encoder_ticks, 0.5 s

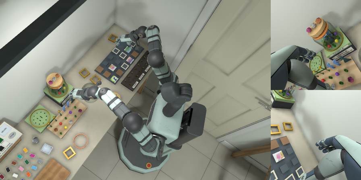R joints 154 -12 -70 115 -66 -19 -13, 419 -378 298, -2 0 -100, 100 2 -2, 81, tips 13 -10 103, 18 89 104, 3 90 105, -11 90 102. L joints 152 -5 32 93 29 -23 7, 561 37 267, 0 0 -100, -100 0 0, 81, tips 13 10 103, 18 -89 104, 3 -89 105, -11 -90 102. Torso joints 703. Base. Camera 278 449 1526, -1 -41 -91, -95 -28 14
3797,1911,1255,3359,1294,1834,1898,81,13,-10,103,18,89,104,3,90,105,-11,90,102,3780,1992,2412,3105,2379,1791,2126,81,13,10,103,18,-89,104,3,-89,105,-11,-90,102,703,0,0,2048

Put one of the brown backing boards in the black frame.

3757,2032,1434,3313,1449,1784,1708,81,13,-10,103,18,89,104,3,90,105,-11,90,102,3780,1992,2412,3104,2379,1791,2126,81,13,10,103,18,-89,104,3,-89,105,-11,-90,102,702,0,0,2048
